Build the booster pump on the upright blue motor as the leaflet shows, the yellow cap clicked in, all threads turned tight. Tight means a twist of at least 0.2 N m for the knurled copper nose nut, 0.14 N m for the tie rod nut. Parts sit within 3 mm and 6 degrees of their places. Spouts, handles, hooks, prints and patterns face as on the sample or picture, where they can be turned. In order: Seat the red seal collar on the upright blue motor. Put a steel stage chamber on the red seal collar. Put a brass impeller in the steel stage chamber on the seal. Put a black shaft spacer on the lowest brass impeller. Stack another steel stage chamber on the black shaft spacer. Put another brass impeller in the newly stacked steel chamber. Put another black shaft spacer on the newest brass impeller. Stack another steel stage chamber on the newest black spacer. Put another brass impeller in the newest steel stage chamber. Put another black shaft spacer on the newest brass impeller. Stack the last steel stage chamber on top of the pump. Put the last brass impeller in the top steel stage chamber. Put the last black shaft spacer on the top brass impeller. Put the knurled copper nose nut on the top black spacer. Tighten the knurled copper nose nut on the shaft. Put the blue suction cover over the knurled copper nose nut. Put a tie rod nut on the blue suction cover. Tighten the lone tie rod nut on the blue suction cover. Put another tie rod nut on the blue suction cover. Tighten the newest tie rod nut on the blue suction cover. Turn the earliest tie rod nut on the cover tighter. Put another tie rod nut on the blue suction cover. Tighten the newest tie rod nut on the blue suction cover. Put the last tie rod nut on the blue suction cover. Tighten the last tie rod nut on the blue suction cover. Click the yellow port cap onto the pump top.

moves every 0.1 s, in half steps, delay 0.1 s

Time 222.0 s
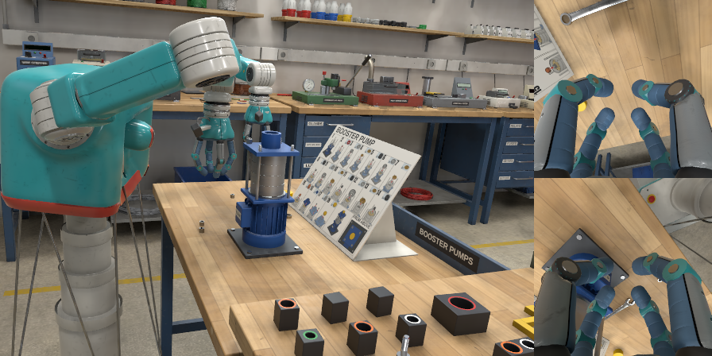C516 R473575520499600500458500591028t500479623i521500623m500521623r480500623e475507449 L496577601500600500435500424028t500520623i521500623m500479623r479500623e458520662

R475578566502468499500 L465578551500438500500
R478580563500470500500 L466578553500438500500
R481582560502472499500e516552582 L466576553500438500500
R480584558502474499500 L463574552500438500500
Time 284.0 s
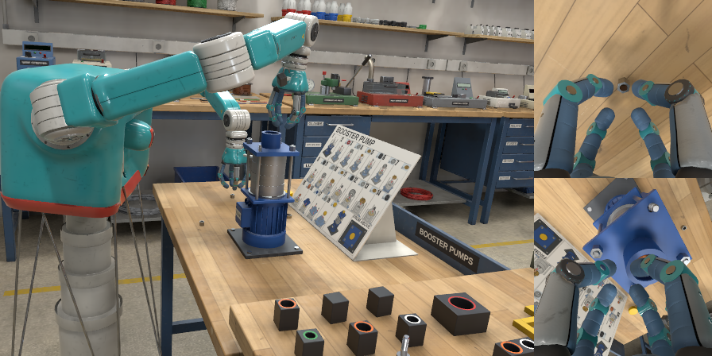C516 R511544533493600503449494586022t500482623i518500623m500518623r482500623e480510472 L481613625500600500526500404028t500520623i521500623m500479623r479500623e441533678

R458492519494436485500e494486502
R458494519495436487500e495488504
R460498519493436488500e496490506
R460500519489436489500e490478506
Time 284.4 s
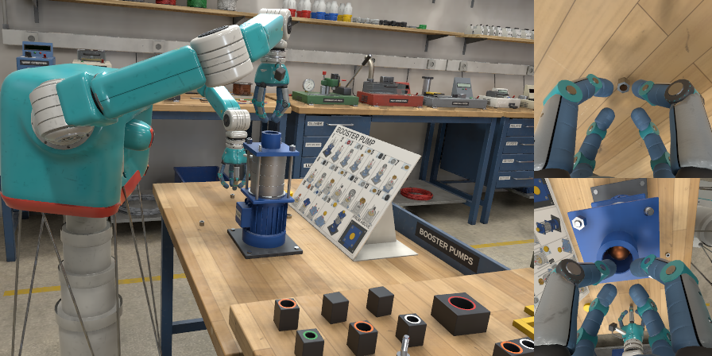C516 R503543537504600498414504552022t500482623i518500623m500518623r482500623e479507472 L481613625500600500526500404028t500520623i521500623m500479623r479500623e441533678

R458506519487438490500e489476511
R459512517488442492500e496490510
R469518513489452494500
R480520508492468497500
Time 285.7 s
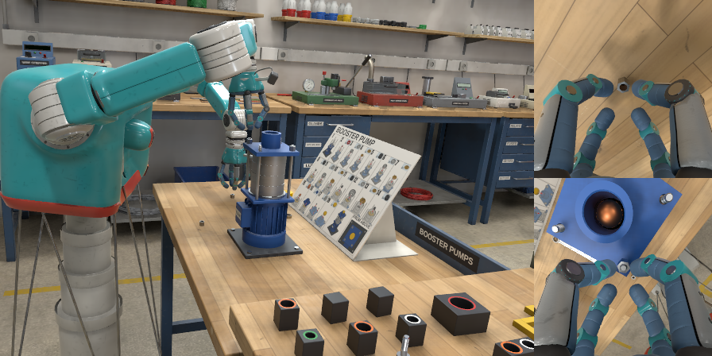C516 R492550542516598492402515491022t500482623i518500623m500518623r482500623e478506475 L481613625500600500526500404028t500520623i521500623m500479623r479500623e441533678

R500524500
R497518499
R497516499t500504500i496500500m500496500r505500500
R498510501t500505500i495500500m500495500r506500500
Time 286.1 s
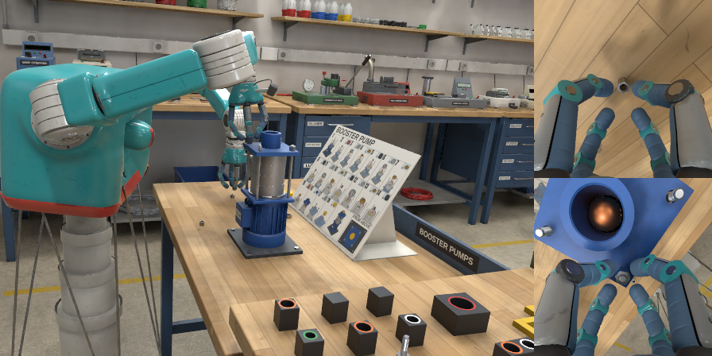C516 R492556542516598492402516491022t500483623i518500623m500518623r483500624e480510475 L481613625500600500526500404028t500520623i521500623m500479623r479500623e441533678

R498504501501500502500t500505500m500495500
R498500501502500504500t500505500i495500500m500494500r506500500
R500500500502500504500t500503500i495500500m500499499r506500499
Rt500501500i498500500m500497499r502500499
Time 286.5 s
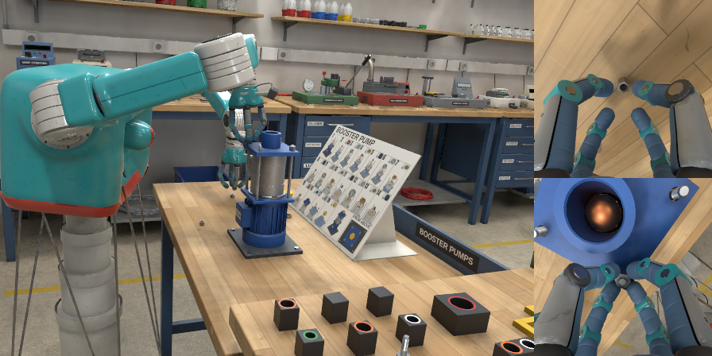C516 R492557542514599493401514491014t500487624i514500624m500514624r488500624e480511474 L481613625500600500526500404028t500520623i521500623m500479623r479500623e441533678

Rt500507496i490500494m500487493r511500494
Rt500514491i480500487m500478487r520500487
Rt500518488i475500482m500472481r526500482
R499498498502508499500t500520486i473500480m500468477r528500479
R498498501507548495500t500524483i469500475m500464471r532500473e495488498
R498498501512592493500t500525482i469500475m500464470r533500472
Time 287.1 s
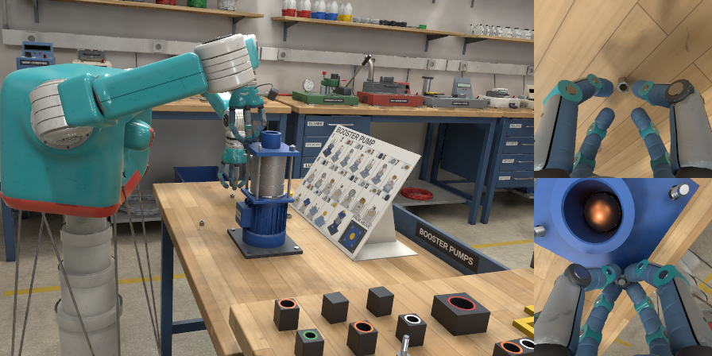C516 R492558542513599493401513493012t500488623i511500622m500514623r490500623e480511474 L481613625500600500526500404028t500520623i521500623m500479623r479500623e441533678

R499498503515616489500t500526481i471500477
R501498502498490501500i476500481r535500471
Ri481500484
Rm500475480r538500470
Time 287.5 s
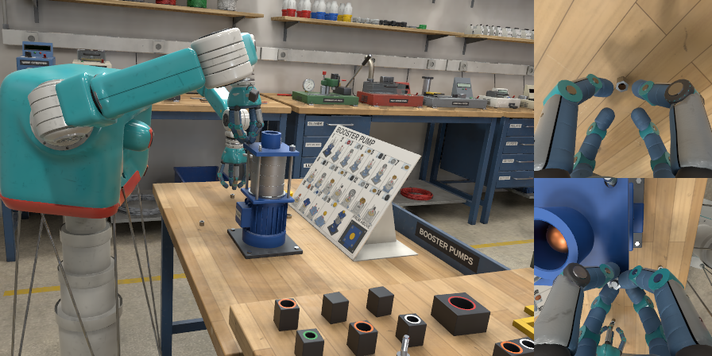C516 R491558542513599492404514525006t500486623i505500619m500506620r487500623e480510474 L481613625500600500526500404028t500520623i521500623m500479623r479500623e441533678

hold
hold
R503500507508544494500e494486502
R504500509515590489500t499527480i478499484m499475480r536499470
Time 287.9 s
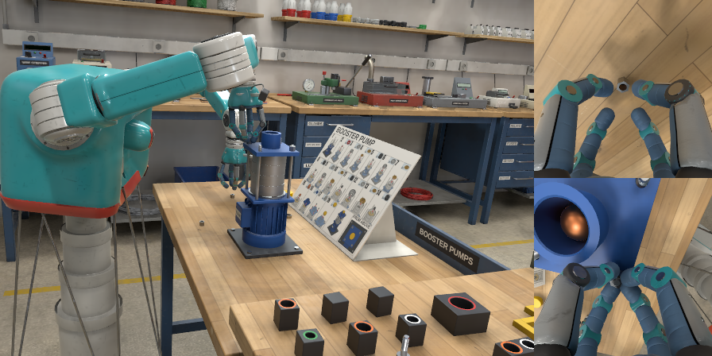C516 R491558542513599492403514520006t500486623i507500620m500506620r488500623e480510474 L481613625500600500526500404028t500520623i521500623m500479623r479500623e441533678

R505498507515606489500t499528480i477499483m498476480r535499470
R505498507516608491500t499528480i477498483m498476481r535498470
R506498504516608491500t499528480i477498483m498476481r535498470e493482503
R505498502516610491500t499528479i477498483m498476481r535498470
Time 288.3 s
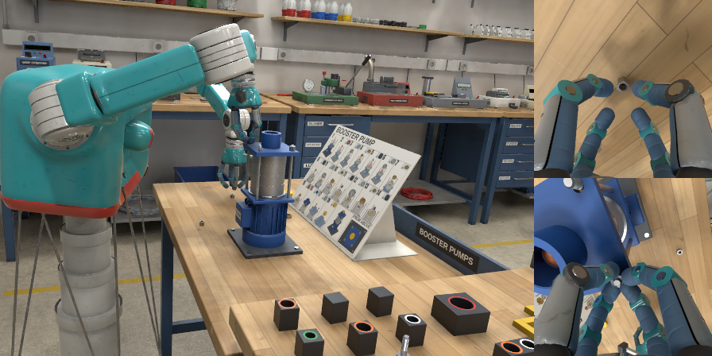C516 R491558543514599493450513586006t500486624i507500620m500505620r489500623e478506475 L481613625500600500526500404028t500520623i521500623m500479623r479500623e441533678

R504498500516610491500t499528479i477497483m497477481r535498469
R504498498516610491500t499529479i478497484m497477482r535497470e490482497
R501498497516610491500t499529479i478497484m497477482r535497469
R500498496516610491500t499529479i478496485m497477482r535497469
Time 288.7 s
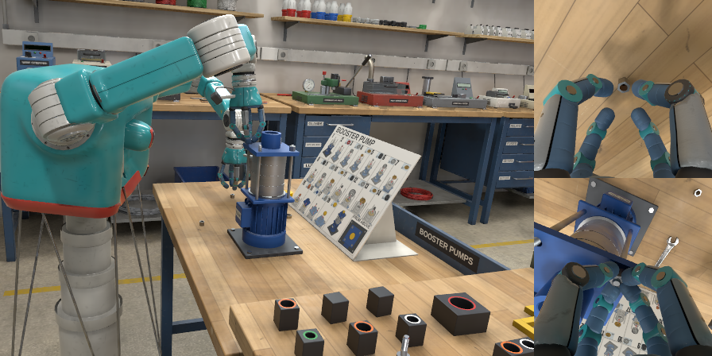C516 R492558544514599493518504598006t500485624i507500620m500505620r489500623e477503475 L481613625500600500526500404028t500520623i521500623m500479623r479500623e441533678

R498498494516610491500t499529479i479496485m497477482r535497469e489478500
R496498495516606491500t499529479i479496485m497477482r535497469
R494498496513580495500t499529478i479496485m497477481r536497468 L497498499
R492500497507554497500t499529479i479496486m497477482r536496469
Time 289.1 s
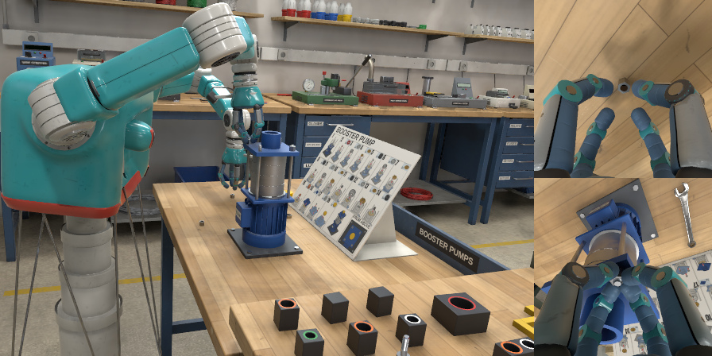C516 R493558543515599494586491549007t500486623i507500620m500506620r489500623e474499475 L481613625500600500526500404028t500520623i521500623m500479623r479500623e441533678

R491500499506540498500t499529478i479495485m497477482r535496468
R491500499505538496500t499529479i479495486m496478483r535496469e493486503
R489500500505538496500t499530479i480495486m496478484r535496468
R488500498504538498500t499530478i481494487m496480485r536496467
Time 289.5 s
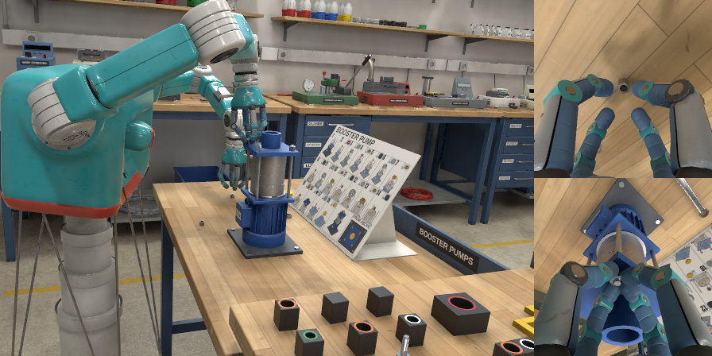C516 R493557543515599494597487521006t500485623i506500620m500504619r488500624e473496476 L481613625500600500526500404028t500520623i521500623m500479623r479500623e441533678

R488500496504538498500t499530478i483494488m496482486r537496466
R486500497506538498500t499530478i484494489m496482487r537495466
R486500497506538498500t499530479i474500477m496483488r536494467
R488502498504536498500t499528479i476500480m496481486r537494466
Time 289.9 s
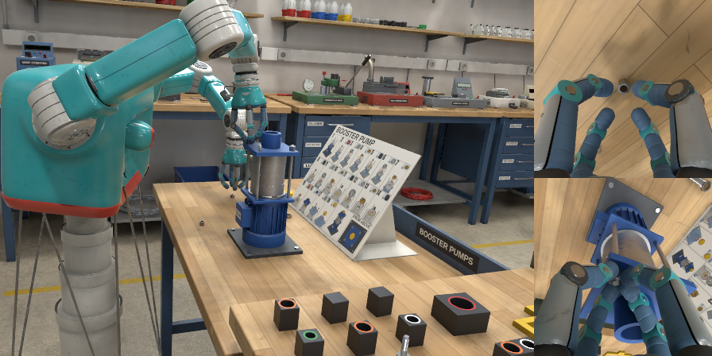C516 R493557543515599494599485497005t500486623i506500620m500505620r487500624e472495476 L481613625500600500526500404028t500520623i521500623m500479623r479500623e441533678

R491504499504536498500t499527479m496478483r537494466
R493504499504534500500t498526480m496477483r538494466
R493506499503522501500t498522483i476501479m496476482r538494465
Rt500519487i473500476m500471474r534500472
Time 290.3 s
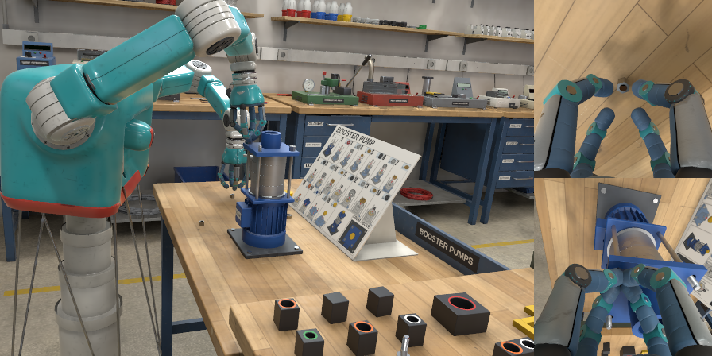C516 R492556543515599494595484472002t500493619i507500620m500508621r489500622e471494476 L481613625500600500526500404028t500520623i521500623m500479623r479500623e441533678

hold
hold
R496508502500500500500t500516489i475500479m500473477r531500476
R496506502497494499500t500506496i488500491m500487490r517500489e496496506
R496504502493464499500t500493502i506500500m500505499r499500498e500500504
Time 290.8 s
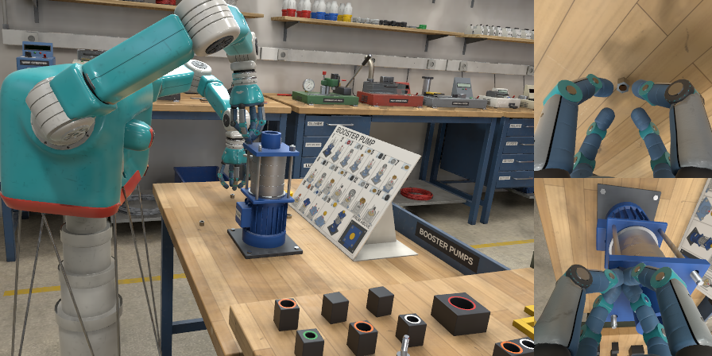C516 R492556543515599493594483469002t500493620i507500621m500508622r489500622e471494476 L481613625500600500526500404028t500520623i521500623m500479623r479500623e441533678

R496502502488430503500t500488504i512500503m500512502r491500501
R498500501485414506500t500486504i514500503m500513502r490500501
R498500501485412506500t500488503i510500503r489500502
R498498501485412506500t500496500m500504501r495500501e507514497
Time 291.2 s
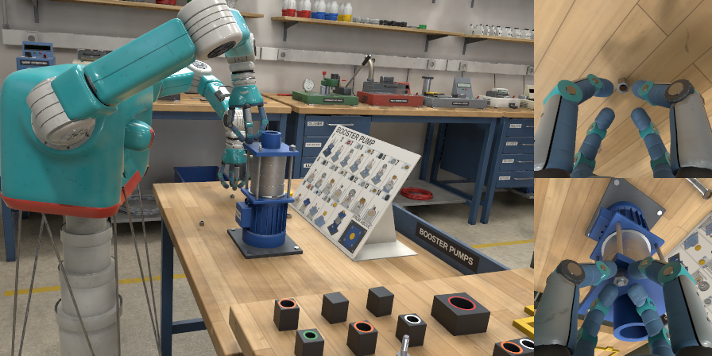C516 R492557543517598492597485520023t500481623i517500623m500518623r482500622e472495476 L481613625500600500526500404028t500520623i521500623m500479623r479500623e441533678

R497500499486416508500t500506500i496500500m500496500r503500501
R500500500496448512500t500506500m500495500r504500500
R502502499507482517500t500505500i495500500m500495500r505500500
R501502497508498514500t500506500i495500500m500495500r506500500
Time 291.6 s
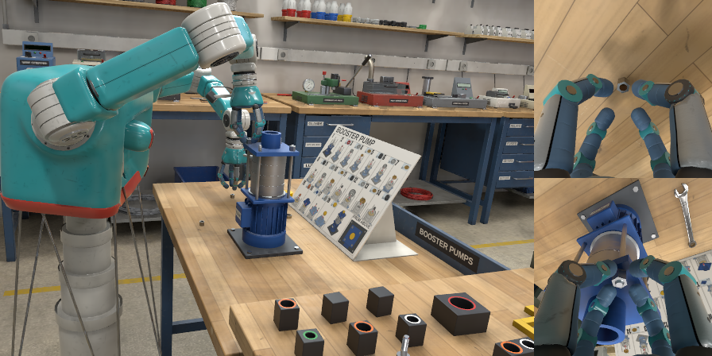C516 R492558543511599496577494563019t500484623i516500623m500516623r483500623e475500474 L481613625500600500526500404028t500520623i521500623m500479623r479500623e441533678

R499500498504500509500i495500500m500495500
Rt500506500i499500500m500495500r505500500
Rt500500499i500500499m500495500r501500499
Rm500494500r501500499
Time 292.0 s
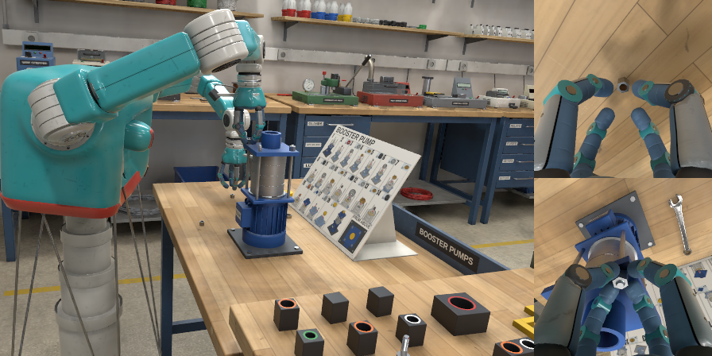C516 R492558543506600497577497563012t500487625i515500624m500512623r486500624e476502473 L481613625500600500526500404028t500520623i521500623m500479623r479500623e441533678

Rt500508496i491500496m500493496r509500496
Rt500518491i477500487m500481487r522500487
R497500499t500526483i466500475m500471475r533500476
R497500499500504500500t500528481i463500470m500468472r535500472
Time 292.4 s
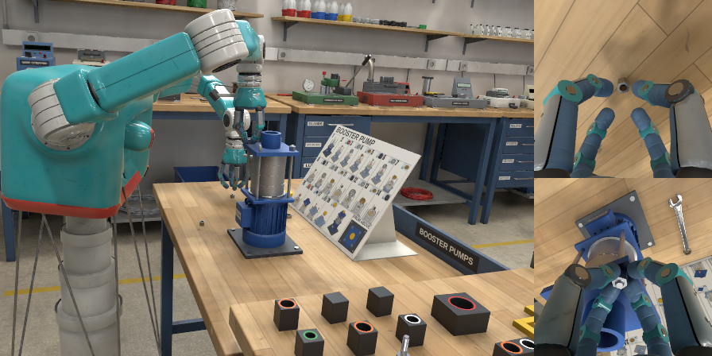C516 R493558543507600497578497563008t500488623i515500624m500509623r487500623e476502473 L481613625500600500526500404028t500520623i521500623m500479623r479500623e441533678

R497500499500516500500
R497498499501528497500i463500469m500469473
R497498499501534497500
R497498499501536497500e494488502
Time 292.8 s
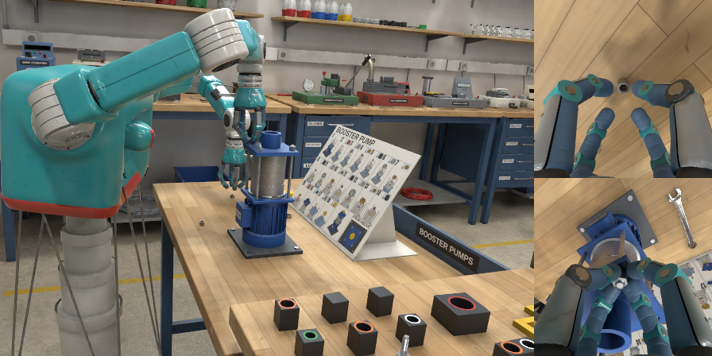C516 R493558543506600497586496551006t500488623i510500621m500508622r489500623e476501473 L481613625500600500526500404028t500520623i521500623m500479623r479500623e441533678

R496500500501528497500i471499478m500470474
R494500500501518497500
R498496501500492500500
hold
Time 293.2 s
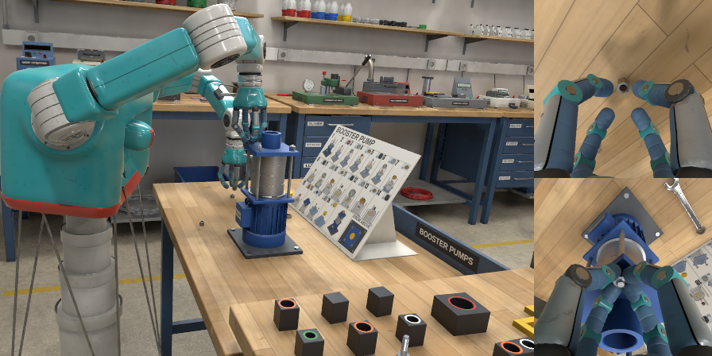C516 R493558543506600497592495538007t500488623i509500621m500508622r489500623e475500474 L481613625500600500526500404028t500520623i521500623m500479623r479500623e441533678

hold
Rt500528480i471499477r533499473
hold
R495498498500508500500i471499477r533499473
R492498497501522497500i471499477m499470474r533498473
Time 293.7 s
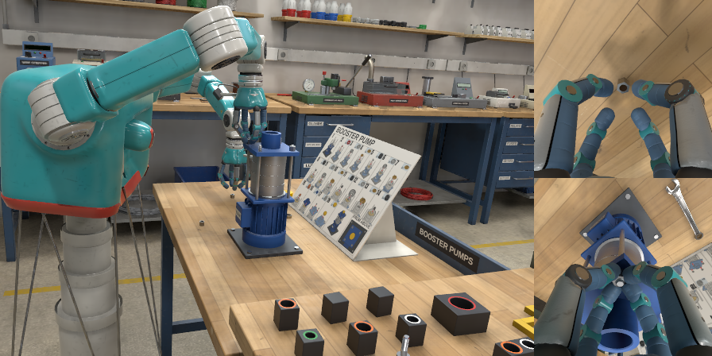C516 R493558543506600497591496541007t500488624i509500621m500508622r489500623e475500474 L481613625500600500526500404028t500520623i521500623m500479623r479500623e441533678

R490498497503532497500i471498477m499470474r533498473
R490498497503536497500i471498477m499470474r533498473
R493498499502538499500i471498476m499468472r533498472
R495498498502538499500i471498477m499467472r533498473
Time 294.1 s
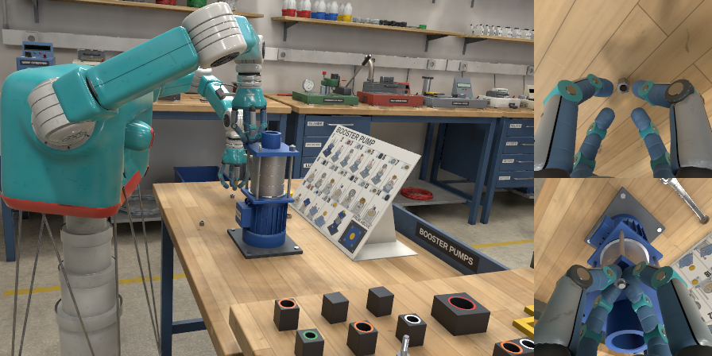C516 R492558543507600497598494521007t500489623i509500621m500510623r488500623e475499473 L481613625500600500526500404028t500520623i521500623m500479623r479500623e441533678

R494496496500528494500t500514492i485499490m499481488r520499488
R493494494494514485500t500498501i502500501m500500501r502500500
R493492494491504482500t500497501i504500501m500501500r501500499
R493492494493502488500t500496501i504500501m500502500r500500499
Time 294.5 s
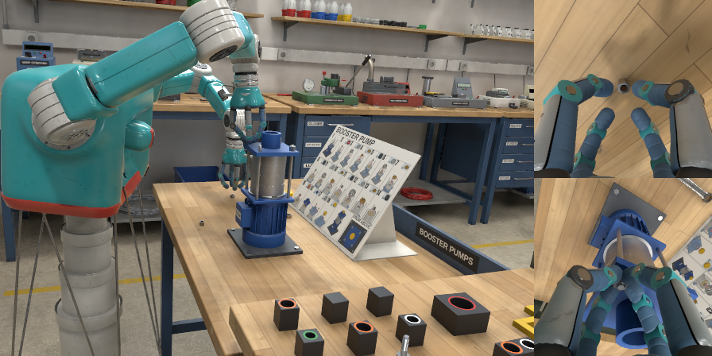C516 R492558543513599494599487506009t500489623i508500621m500512624r486500624e473497475 L481613625500600500526500404028t500520623i521500623m500479623r479500623e441533678

Rt500495500i504500500m500502499r498500499
Rt500493500i508500500m500505498r494500499
Ri509500500m500506498r495500500
Ri506500501r496500500
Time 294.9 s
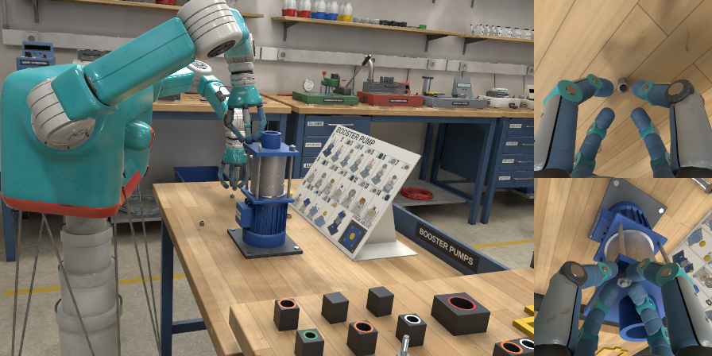C516 R492557542516598492599484505022t500482623i516500622m500517623r482500623e472495476 L481613625500600500526500404028t500520623i521500623m500479623r479500623e441533678

Rm500503500
R500496500t500499500 L497502499500506500500
Rm500500501 L497510499500518500500
L497520499500526500500
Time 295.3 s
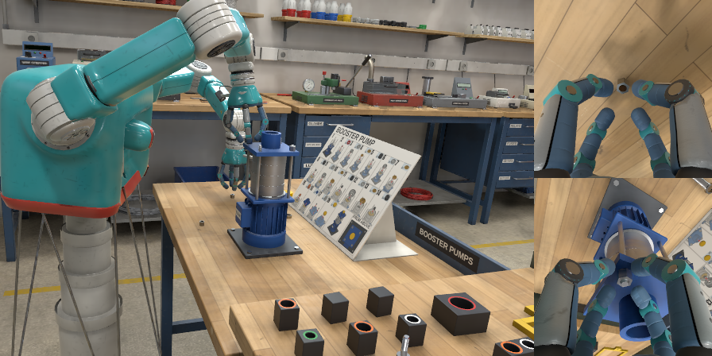C516 R492557542516598492599484505027t500481623i519500623m500520623r481500623e472495476 L481614625500600500520500402028t500520623i521500623m500479623r479500623e441534678

Rm500499500 L498524501500530500500
L498524501500524500500t500496500i496500500m500505500r505500500
L497520499
L497514499t500496500m500505500
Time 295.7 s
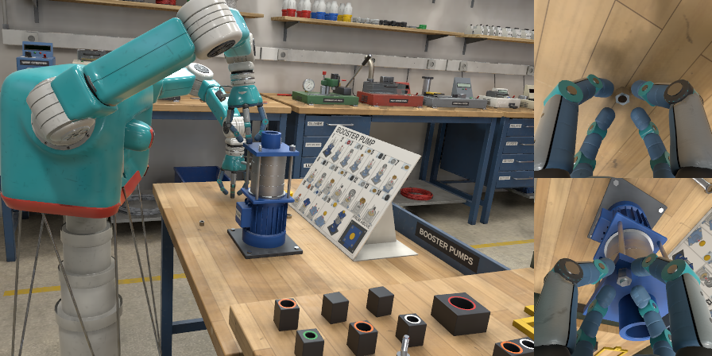C516 R492557542516598492599484505026t500480623i519500623m500520623r481500623e472495476 L481620625500600500505500400023t500518623i519500623m500482623r482500623e442537678

Lt500496500i496500500m500505500r505500500
Lt500496500i496500500m500505500r505500500
Lt500496500i496500500m500505500r505500500
Lt500496500i496500500m500506500r505500500
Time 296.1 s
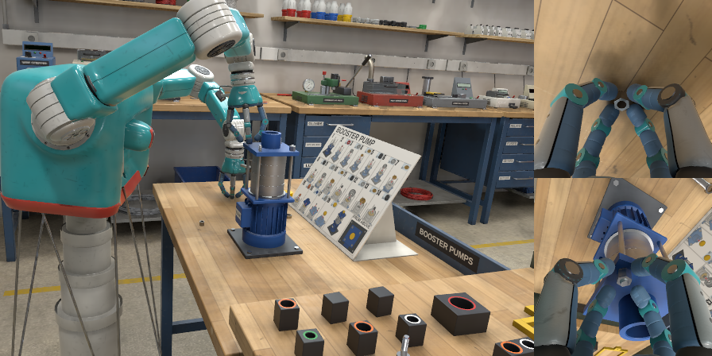C516 R492557542516598492599484505026t500480623i519500623m500520623r481500623e472495476 L481621625500600500505500400014t500514623i515500623m500486623r486500623e442537678

L498496501500502500500t500496500i496500500m500506500r505500500
Lt500501500i495500500m500501499r506500500
Lt500496498i495500498m500507496r505500497
Lt500491495i489500494m500513492r512500493
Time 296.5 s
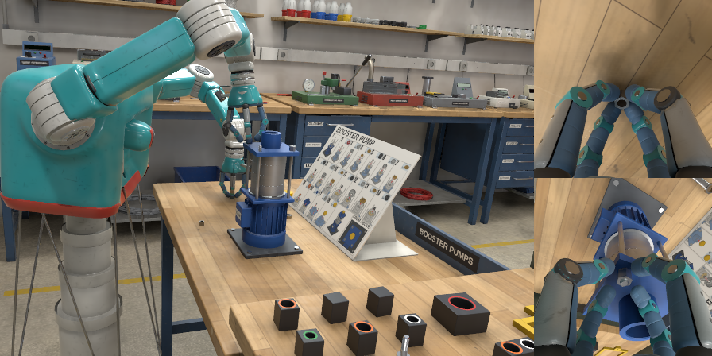C516 R492557542516598492599484505026t500480623i519500623m500520623r481500623e472495476 L480621625500600500504500400012t500513624i513500624m500488624r489500625e442537678

R496484502500498500500t500499500i501500500m500501500r499500500e492488501 L501486493500494500500t500487493i483500489m500519489r517500488
R496460502500496500500 L508466482500484500500t500487493i483500489m500519489r517500489
R489450505498482501500 L514442466499472498500
R477460512496460506500 L520426449500458500500
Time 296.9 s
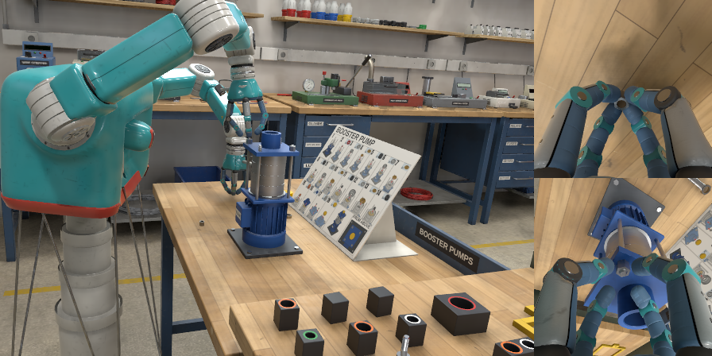C516 R491552543517598492598484508027t500480623i520500623m500520623r480500623e471493476 L482616622500600500512500401009t500511623i512500623m500489623r491500623e443536677

R469476519493444509500 L524418438500450500500
R467494520493438509500 L527418435500446500500e545468462
R465508521493436509500 L527418433500444500500
R465518521496436510500e512518513 L526420431500444500500
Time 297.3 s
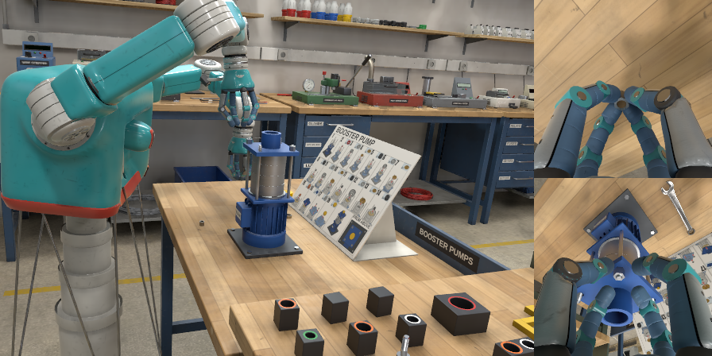C516 R485548547513599494587491548028t500479623i520500623m500521623r480500623e471493478 L487599609500600500548500412009t500511623i512500623m500489623r491500623e451531671

R465528521496436510500 L528420430500442500500
R464540519497436508500 L528420430500442500500
R464554519497438508500 L528422430498442501500
R467564520499438507500 L528422430498442501500
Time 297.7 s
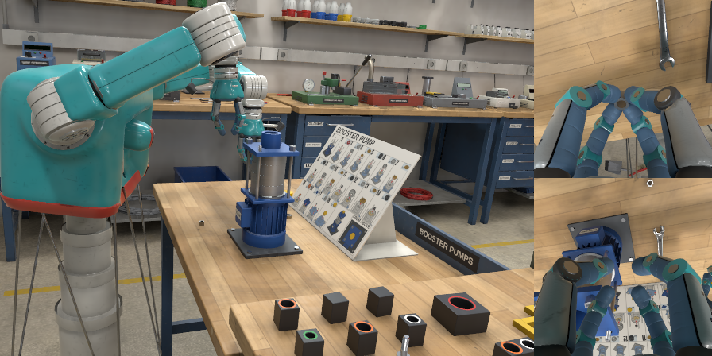C516 R478556551509600496555498584028t500479623i520500623m500521623r480500623e474499481 L493582594500600500580500440009t500511623i512500623m500489623r491500623e461523660

R467574520499438507500e519548520 L528424430500442500500
R466586518499440507500e518552523 L527424428500440500500
R468592517500444506500e518558523 L527426428500440500500
R472596516500450506500e517564521 L530424430500440500500
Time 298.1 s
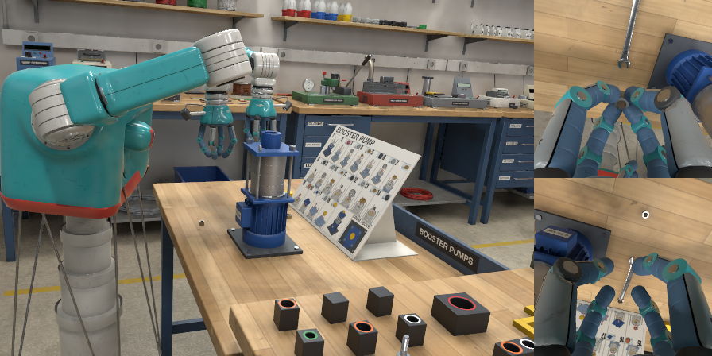C516 R471574555505600498512502599028t500479623i520500623m500521623r480500623e478509485 L499566578500600500598500481009t500511623i512500623m500489623r491500623e468516646

R475598512500456506500e514564523 L529426428500440500500
R479600511502462504500 L529426428500440500500
R480598510501466502500 L529428428500440500500
R481594508501470502500 L529432428500438500500
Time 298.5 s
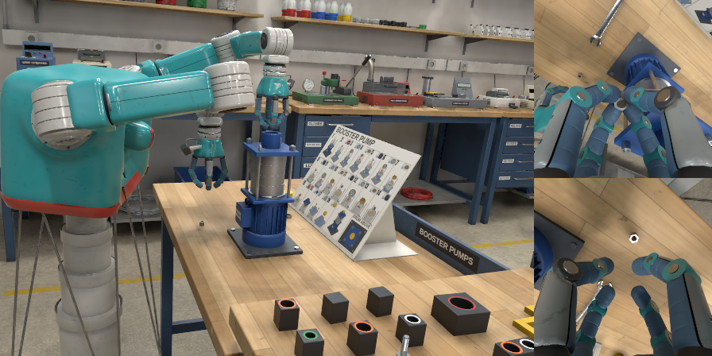C516 R466599559501600499477501597028t500479623i520500623m500521623r480500623e482527491 L507548560500600500595500531009t500511623i512500623m500489623r491500623e472505623

R486582508501476502500 L525446436499446498500m501518490r515501491
R490562506503482501500 L518466449499458498500i483501490m501518490
R493538503503490501500 L510484472500474500500i483501490m501518490
R496516500500496500500 L504492488i483501490m501518490
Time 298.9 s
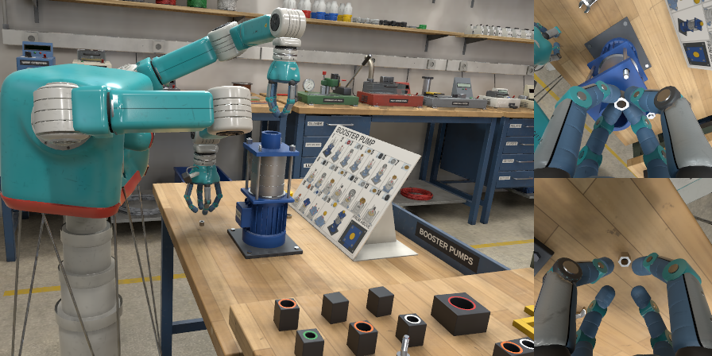C516 R464613560500600500464500593028t500479623i520500623m500521623r480500623e482535494 L511540550500600500581500559009t500511623i512500622m500489623r491500623e472501610

L499496498500498500500i483501490m501518490
Li483501490m502518490r515501491
R500496500 Li483501490m502518489r515501490
R500496500 L499506498i483501490m502518489r515501491
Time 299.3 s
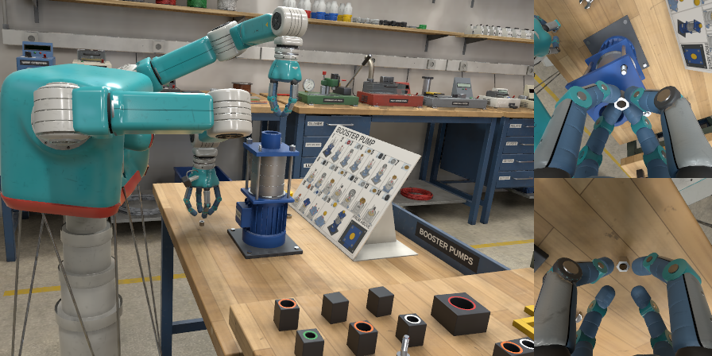C516 R463614560500600500463500593028t500479623i520500623m500521623r480500623e482537494 L511540549500600500580500561009t500511623i512500623m500489623r491500623e472501608

L500520500i483501490m502518489r515501491
L498534501i483501490m502518490r515501491
L498542501i483501490m502518490r515501491
L500542500i483501490m502518490r515501491
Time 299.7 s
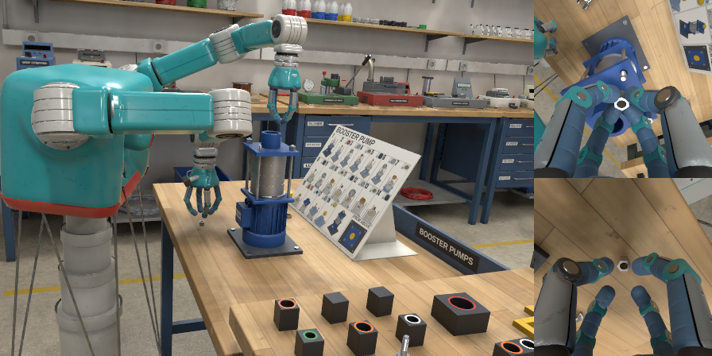C516 R463614560500600500463500593028t500479623i520500623m500521623r480500623e482537494 L512547549500600500580500561009t500511623i512500622m500489623r491500623e473504609

L500534500i483501490m502518489r515501491
L498520501i483501490m502518489r515501491
L498508501i483501490m502518489r515501491
Li483501490m502518489r515501491
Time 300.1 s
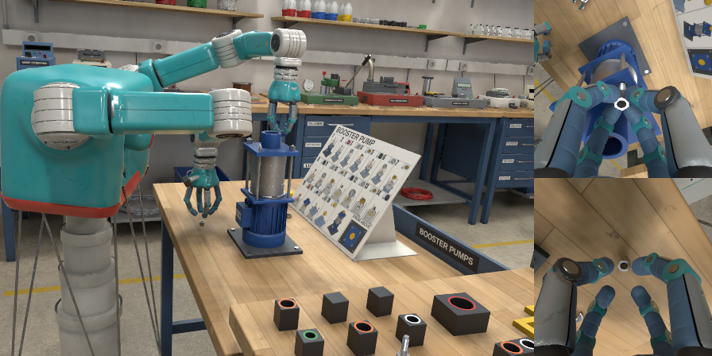C516 R464614560500600500463500593028t500479623i520500623m500521623r480500623e482537494 L512553549500600500580500561008t500511623i512500622m500490623r491500623e474506610

Li483501490m502518489r515501491
L497496499i483501490m502518489r515501491
Lt501488493i483501490m502518489r515501491
Li483501490m502518489r515501491
L497496499i483501490m502518489r515501491
Lt501488493i483501490m502518489r515501491
L497496499t501488493i483501490m502518489r515501491
Lt501488493i483501490m502518489r515501491
Lt501488493i483501490m503518489r515501491
Lt501488493i483501490m503518489r515501491
L498500501t501488493i483501489m503518489r515501491
L498504501t501488493i483501489m503518489r515501491
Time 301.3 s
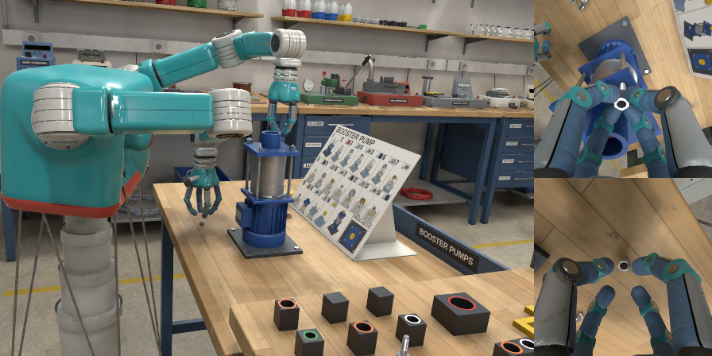C516 R463614560500600500463500593028t500479623i520500623m500521623r480500623e482537494 L512553549500600500580500561008t500511623i512500622m500490623r491500623e474507610

L498508501t501488493i483501489m503518489r515501491
L498508501t501488493i483501490m503518489r515501491
L497506499t501488493i483501490m503518489r515501491
L497506499t501488493i483501490m503518489r514501491
